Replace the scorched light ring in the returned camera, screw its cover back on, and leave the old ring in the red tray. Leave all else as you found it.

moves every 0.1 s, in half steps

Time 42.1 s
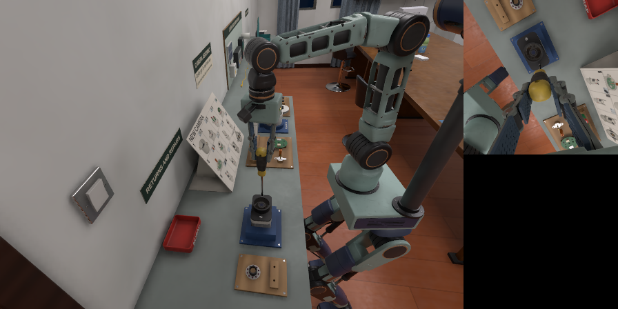C538 R513605391500600500403500525031e598534412

R496504500500386502500
R498504500498386502500
R496504500498384502500
R496504498500384502500
R498504496500384502500
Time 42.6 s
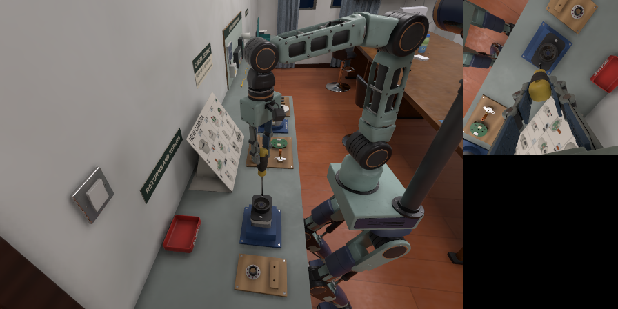C538 R512605391500600500431500427031e597534412

R498504498500384502500
R498504498498384502500
R498504498498382500500
R500504498498382502500
R500504498498384502500
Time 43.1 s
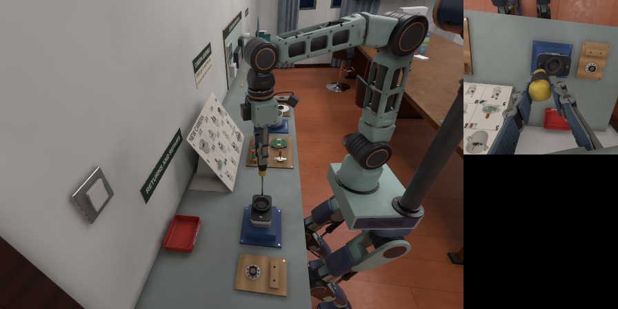C538 R512605391500600499531499405031e597534412

R500504498498386502500
R500504498500386500500
R502504498500384502500
R502504500498382502500
R502504500498384500500
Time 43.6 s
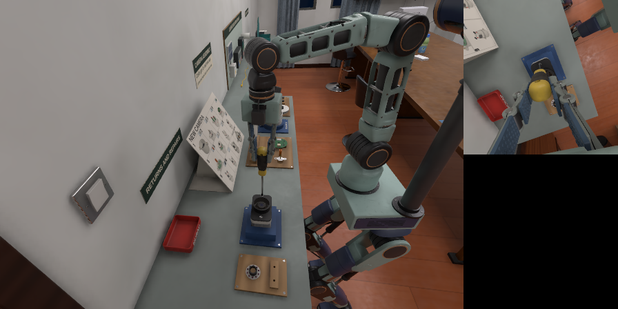C538 R513605390500600499598500481031e598534412

R502504500500382500500
R502504500500384502500
R502504502498382502500
R500504502498382500500
R500502502500392500500
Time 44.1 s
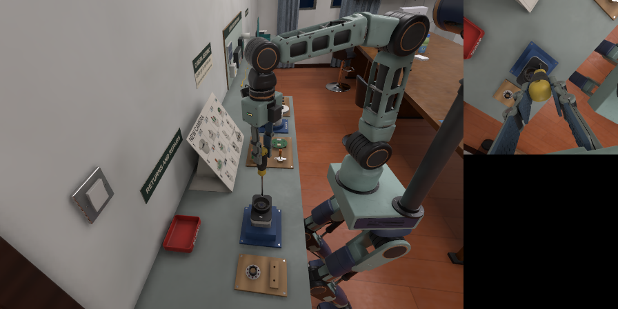C538 R513605391501600500564500577031e598534412

R500494500500432500500
R500486500500482500500
R500486500500542500500
R500494498500590500500
R498500498502610500500
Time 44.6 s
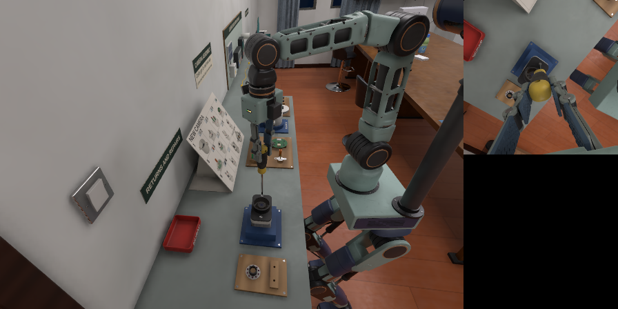C538 R513603390501600500581500559031e598534412

R498500498502614500500
R498500498500614500500
R498500500500614500500
R498500500500616500500
R496500500502614500500
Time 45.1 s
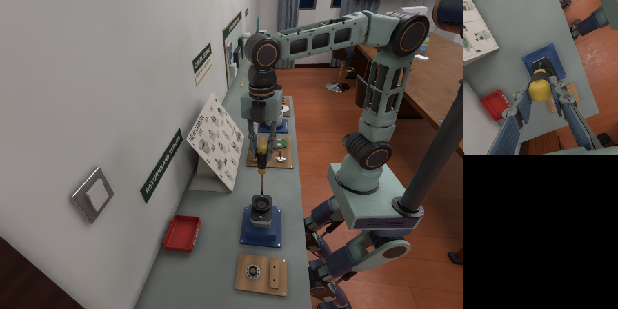C538 R513603390500600499590500457031e598534412

R498500502500614498500
R498500502500614498500
R498500502500616500500
R498498502502616500500
R500498502502614500500
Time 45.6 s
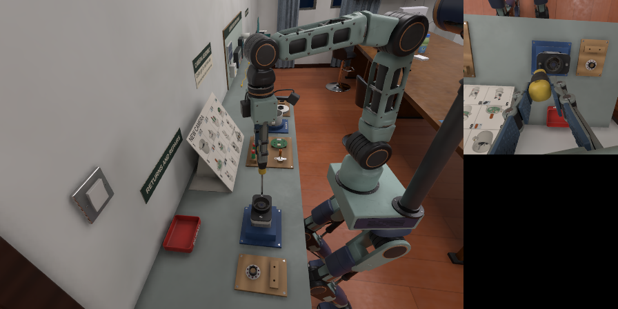C538 R512603391500600500506500400031e597534412

R500500502500612500500
R500500502500614500500
R500500502500614500500
R500500502502614500500
R502500502502614500500
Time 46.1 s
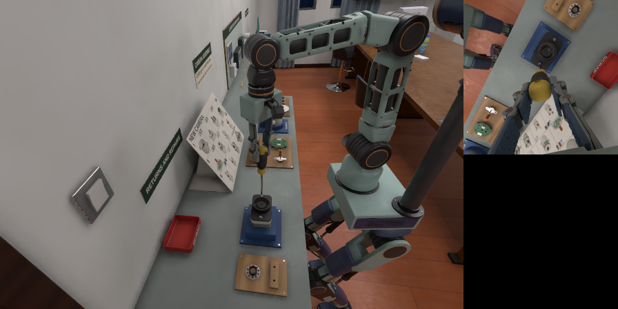C538 R512603391499600500415500447031e598534412

R502500502500614500500
R502500502500612500500
R502504500500614500500
R502508500500606500500
R502510500500566500500
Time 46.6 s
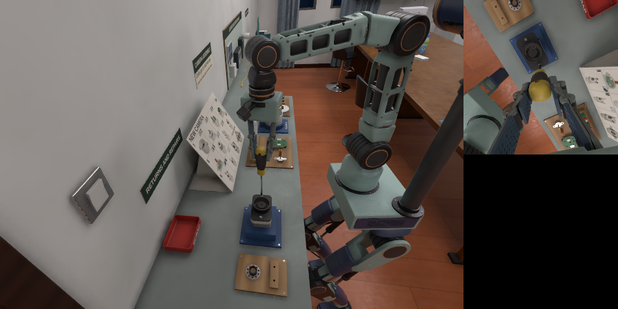C538 R513604392499600500410499543031e598534412

R502510500500526500500
hold
R500510500
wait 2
R502504498
R504498498
hold
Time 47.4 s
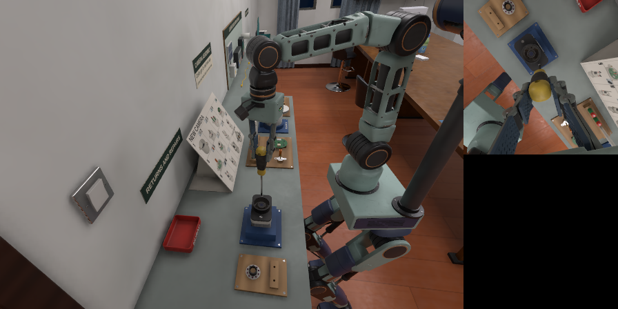C538 R513604391499600501412499547031e599534412

hold
R500504500
R500510500
R500508500
R500504500500500498500
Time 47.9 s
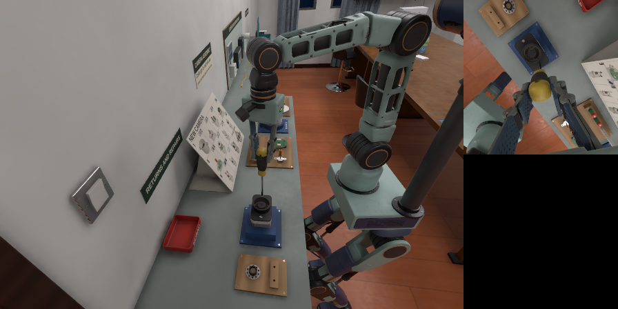C538 R513605391499600500412499547031e599534412

hold
hold
R500504500500452500500
R498504500500406500500
R498504500500388500500
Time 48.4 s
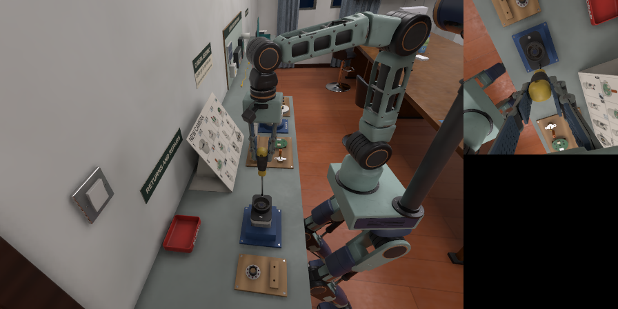C538 R513605391499600501401499515031e599534412

R496504498500386498500
R496504498500386500500
R498504498498382500500
R498504498498384500500
R498504496500386500500
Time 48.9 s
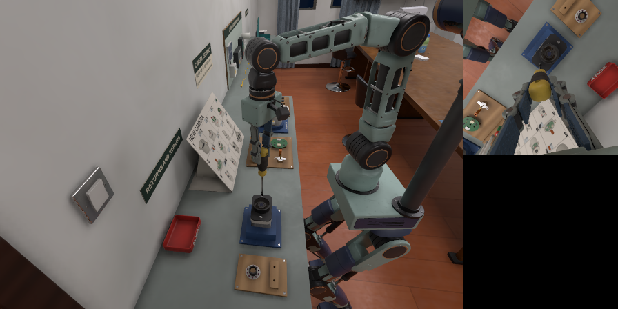C538 R513605391499600500439499421031e598534412

R500504494500382500500
R500504496498384500500
R500504496498384500500
R500504496498386500500
R502504496498384500500
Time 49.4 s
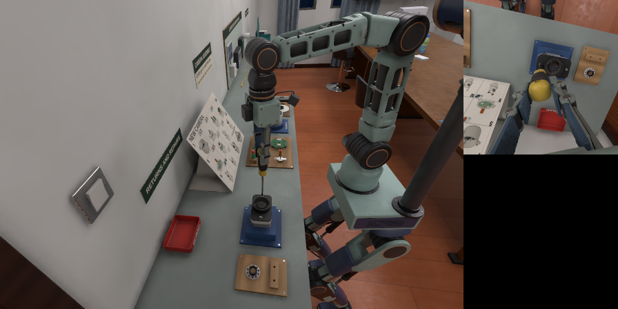C538 R513605390500600500540500408031e598534412

R502504498498384500500
R502504498498382500500
R502504498498382500500
R504504498498386500500
R504504500498384500500
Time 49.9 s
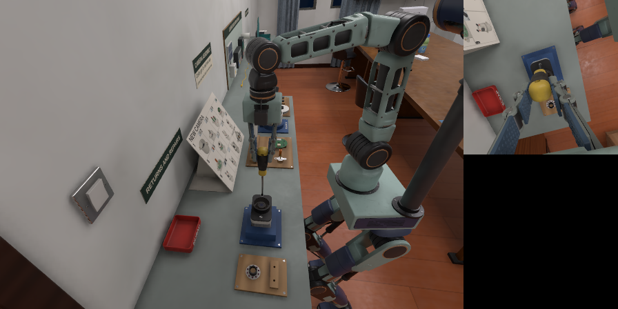C538 R513605390500600500600500491031e598534412

R502504500498382498500
R502504500498384498500
R502504500498384500500
R504504502498392500500
R502504500500430498500
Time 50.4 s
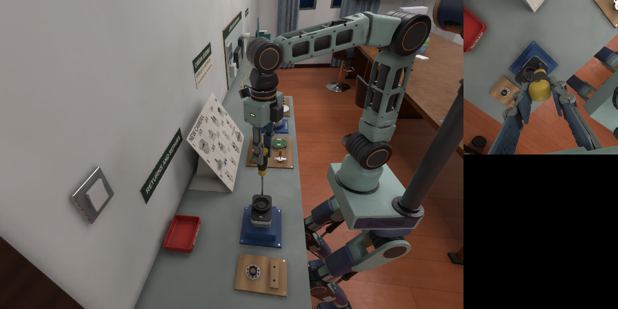C538 R514605391500600500557500582031e599534412

R500504500500472498500
hold
hold
R500494500
R500484500500506498500
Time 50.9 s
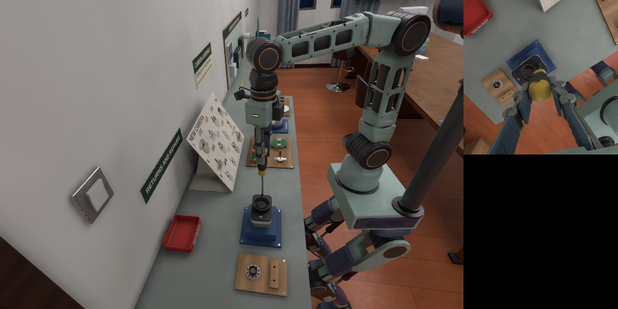C538 R514604391500600501547499588031e599534412

R500480498500536500500
R500482498500570500500
R500482498500594500500
R496482498500604500500
R496484492502606500500
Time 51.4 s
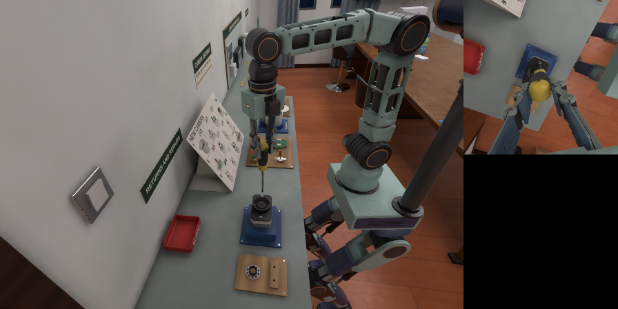C538 R514599390500600500591500541031e598534412

R496490486502604498500
R495496480500606500500
R495500476500604500500
R495498474500604500500
R493498474500604500500
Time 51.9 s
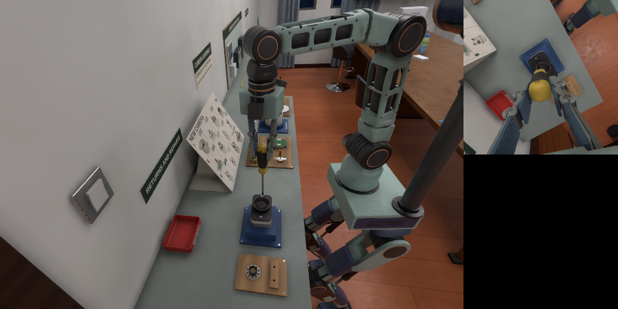C538 R512598384500600500585500447031e596535411

R493500474500606500500
R495502474500608500500
R495500474500606500500
R497498476500606500500
R497500478500606500500
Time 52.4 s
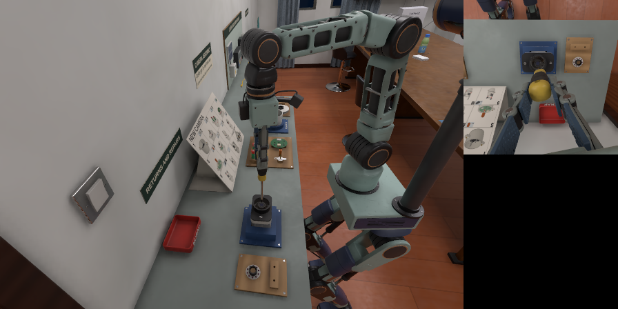C538 R511598378499600499502499400031e593535410

R497500478500606500500
R497500476500604500500
R497500476500608500500
R499500478500608500500
R499504482500608498500
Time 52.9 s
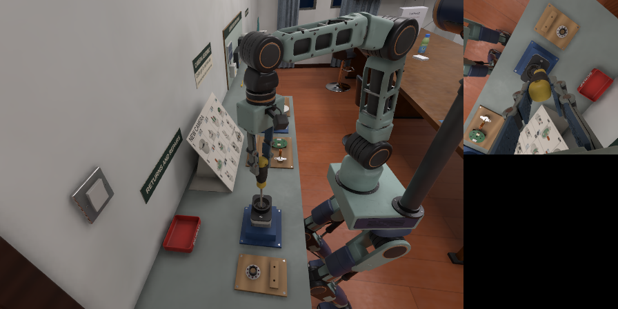C538 R510598371499600500417499445031e590535408

R500512490500604498500
R500518496500604500500
R502516502502586500500
R504510502502566500500
R500506500500538500500
